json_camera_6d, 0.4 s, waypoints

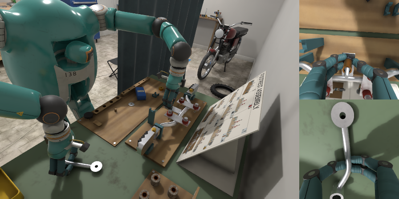R -263 215 533, -9 81 58, -14 56 -82, 6, tips 0 -13 129, 12 10 130, -12 9 130. L 92 19 727, -10 83 54, 54 -41 74, 13, tips 0 15 144, 12 -14 145, -12 -16 146. Base. Camera 1346, 9 -81 -57
{"right": {"position": [-0.263, 0.215, 0.533], "rotation": [0.986, 0.157, -0.060, -0.140, 0.562, -0.815], "gripper": 0.006, "thumb": [0.000, -0.013, 0.129], "index": [0.012, 0.010, 0.130], "middle": [-0.012, 0.009, 0.130]}, "left": {"position": [0.092, 0.019, 0.727], "rotation": [-0.835, -0.368, 0.408, 0.540, -0.410, 0.735], "gripper": 0.013, "thumb": [0.000, 0.015, 0.144], "index": [0.012, -0.014, 0.145], "middle": [-0.012, -0.016, 0.146]}, "base": [0.000, 0.000, 0.000]}

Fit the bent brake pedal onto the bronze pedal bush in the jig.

{"right": {"position": [-0.242, 0.138, 0.490], "rotation": [0.996, 0.061, 0.070, 0.022, 0.579, -0.815], "gripper": 0.000, "thumb": [0.000, 0.007, 0.114], "index": [0.012, -0.007, 0.118], "middle": [-0.012, -0.008, 0.118]}, "left": {"position": [0.092, 0.008, 0.720], "rotation": [-0.836, -0.371, 0.404, 0.538, -0.413, 0.734], "gripper": 0.018, "thumb": [0.000, 0.019, 0.144], "index": [0.012, -0.017, 0.146], "middle": [-0.012, -0.019, 0.146]}, "base": [0.000, 0.000, 0.000]}
